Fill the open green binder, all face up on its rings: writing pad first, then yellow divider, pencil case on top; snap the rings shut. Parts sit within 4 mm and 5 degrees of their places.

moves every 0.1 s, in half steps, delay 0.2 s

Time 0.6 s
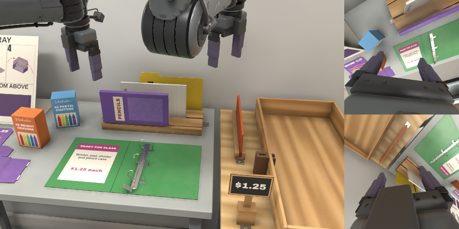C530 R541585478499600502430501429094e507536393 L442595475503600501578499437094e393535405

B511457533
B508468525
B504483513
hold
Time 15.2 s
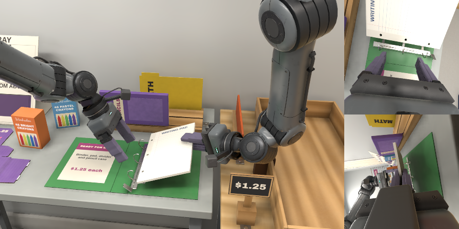C530 R509631443424529559531595493010e550532392 L470637441549587494487500401080e413535381

R500514500
R500512500
R500510500
R500506500
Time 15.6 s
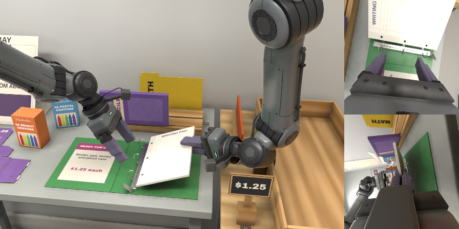C530 R509634443424529558531595493010e547533398 L470637441549587494487500401080e413535381

R500502500
hold
hold
R500500500500500500520
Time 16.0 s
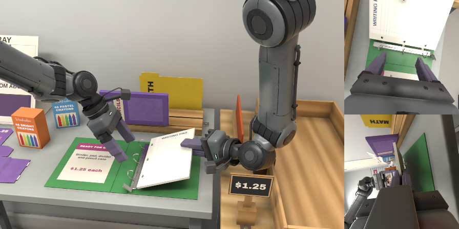C530 R509635443424530558532595493010e546533399 L470637441549587494487500401080e413535381

hold
hold
hold
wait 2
R500500500500500498500
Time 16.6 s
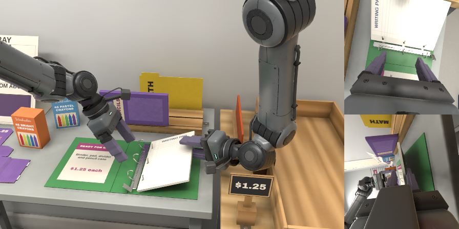C530 R509635443424529558532595493030e546533399 L470637441550587494487500401080e413535381

R502506500499502492500
R504512500498502486500e504500483
R502516500497500478500
R504520500497498472500
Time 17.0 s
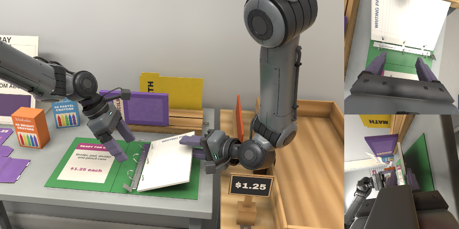C530 R510636443426533559535593492030e547533397 L470637441550587494487500401080e413535381

R510522497497498470500
R514522498497500470500
R520516498497502478500
R524508497497502488500
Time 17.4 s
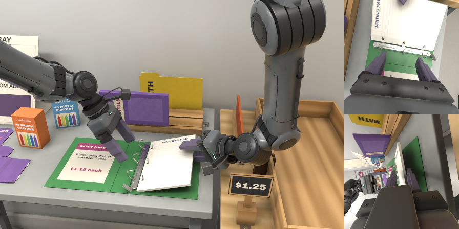C530 R511641443434549557554584491030e545533382 L470637441550587494487500401080e413535381

R526502499499500494500
R526500499
R520500498500500500500
R514500498
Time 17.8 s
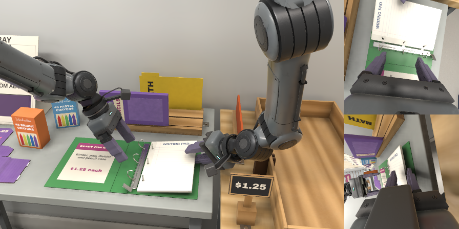C530 R516642443439555557561578489030e547532379 L470637441550587494487500401080e413535381

R508500497
hold
R500500500
hold
